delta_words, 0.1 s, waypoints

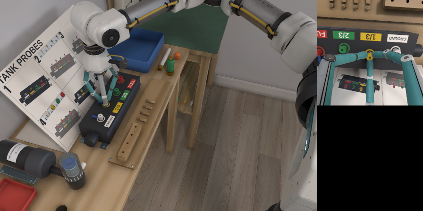R -170 659 631, 0 100 0, -70 0 -71, 9, tips 0 -12 199, 10 5 199, -9 4 199. Base. Camera 741, 1 73 68, 100 -1 0

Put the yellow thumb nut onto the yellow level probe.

R down 1 cw 38 close 9t500514496i485490493m514488493 B500500500
